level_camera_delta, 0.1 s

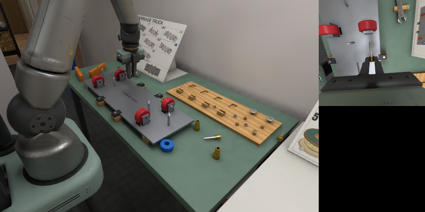R -123 365 810, -6 100 7, 77 0 64, 14. Base. Camera 423, 1 55 84, 100 -1 0

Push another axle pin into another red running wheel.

R489515509501500501494
